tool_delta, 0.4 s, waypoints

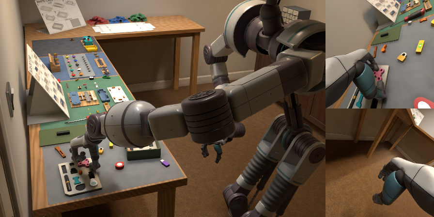R 305 1161 1683, 0 100 1, -71 -1 70, 60, tips 21 18 153, 30 98 155, 6 98 154. L -279 817 1112, -1 100 -1, 85 0 -53, 24, tips 24 -27 133, 25 -89 135, 8 -55 84. Base. Camera 1676, 1 45 89, 100 -2 0

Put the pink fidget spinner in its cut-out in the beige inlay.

R501500500500500500501t501500500i500500500m500500500 L500502500500500500501t500500500i500500500m500501504 B500500500
